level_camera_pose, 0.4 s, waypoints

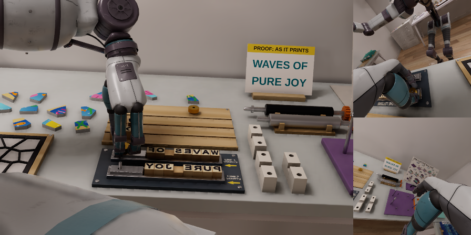R 384 188 651, 0 100 0, 37 0 93, 119, tips 21 -14 152, 30 130 154, 6 130 155. L -83 460 800, 1 100 0, -39 1 92, 14, tips 26 -38 153, 34 -71 154, 8 -73 154. Camera 502, 2 45 90, 100 -5 0
R596547413500600500537500593119t500500500i500500500m500500500 L479615450501600500461501592014t500500500i500500500m500500500

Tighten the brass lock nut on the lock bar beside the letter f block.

L480615450501600500487500599000t494472490i497513495m500512494
